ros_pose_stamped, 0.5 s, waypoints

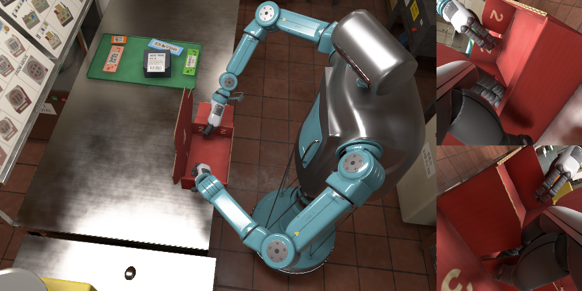R 493 -109 886, 38 8 -92, 2 99 10, 1, tips 15 38 124, 21 53 126, 4 54 125. L 508 141 909, 44 -3 -90, 1 100 -2, 43, tips 15 -18 124, 21 -76 125, 4 -76 125. Base. Camera 407 751 2115, 2 -54 -84, -99 -11 4
right_pose: {position: {x: 0.4934, y: -0.1091, z: 0.8857}, orientation: {x: 0.021, y: 0.980, z: 0.046, w: 0.193}}
right_gripper: {position: 0.0007}
right_thumb: {thumb_x: 0.0145, thumb_y: 0.0379, thumb_z: 0.1242}
right_index: {index_x: 0.0210, index_y: 0.0526, index_z: 0.1255}
right_middle: {middle_x: 0.0042, middle_y: 0.0545, middle_z: 0.1253}
left_pose: {position: {x: 0.5079, y: 0.1412, z: 0.9087}, orientation: {x: 0.001, y: 0.974, z: -0.013, w: 0.226}}
left_gripper: {position: 0.0431}
left_thumb: {thumb_x: 0.0153, thumb_y: -0.0182, thumb_z: 0.1241}
left_index: {index_x: 0.0209, index_y: -0.0763, index_z: 0.1253}
left_middle: {middle_x: 0.0042, middle_y: -0.0763, middle_z: 0.1250}
base: {forward: 0.0000, left: 0.0000, turn_left: 0.000}

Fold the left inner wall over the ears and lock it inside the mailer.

right_pose: {position: {x: 0.4821, y: -0.1218, z: 0.9601}, orientation: {x: 0.031, y: 0.985, z: 0.072, w: 0.155}}
right_gripper: {position: 0.0248}
right_thumb: {thumb_x: 0.0145, thumb_y: 0.0239, thumb_z: 0.1241}
right_index: {index_x: 0.0210, index_y: 0.0694, index_z: 0.1254}
right_middle: {middle_x: 0.0042, middle_y: 0.0696, middle_z: 0.1252}
left_pose: {position: {x: 0.5026, y: 0.0758, z: 0.9541}, orientation: {x: 0.007, y: 0.992, z: -0.004, w: 0.122}}
left_gripper: {position: 0.0499}
left_thumb: {thumb_x: 0.0147, thumb_y: -0.0143, thumb_z: 0.1249}
left_index: {index_x: 0.0209, index_y: -0.0792, index_z: 0.1260}
left_middle: {middle_x: 0.0043, middle_y: -0.0786, middle_z: 0.1247}
